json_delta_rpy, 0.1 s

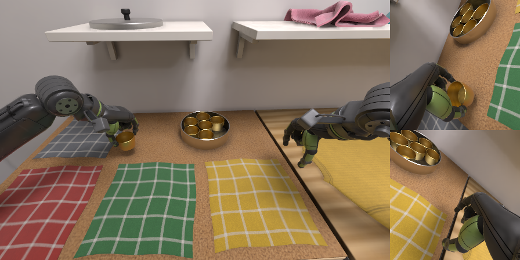R 403 -288 903, 1 0 -100, 100 0 1, 42, tips 15 7 124, 15 86 126, 6 44 74, -10 40 66, -22 40 59. L 518 200 877, 12 13 -98, -76 65 -1, 34, tips 15 -14 124, 15 -80 125, 6 -44 63, -10 -42 57, -22 -41 51. Base. Head -3 38. Camera 107 -5 1221, 79 -4 -62, -5 -100 0

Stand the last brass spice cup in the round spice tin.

{"left": {"position": {"x": 2.4, "y": -11.9, "z": 6.7}, "rotation": {"roll": 0.0, "pitch": 0.0, "yaw": 0.4}, "grip": 0.20}}
